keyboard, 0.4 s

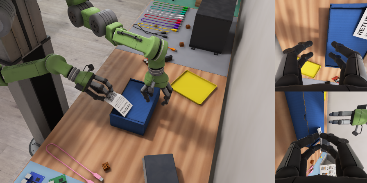R -101 751 706, 87 42 -26, 39 -91 -16, 0, tips 18 -11 144, 18 5 143, -18 7 144, -18 -8 144. L 104 759 693, 10 99 -3, -93 11 34, 50, tips 18 35 146, 18 -31 146, -18 -31 146, -18 31 146. Base. Camera 891, 2 72 69, 100 -3 0

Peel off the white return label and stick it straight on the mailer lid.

R> d64 f2 w29 i2 q7 j4 x1 index 0 -2 -1 middle 0 -2 0 ring 0 2 1 L> d1 r1 z9
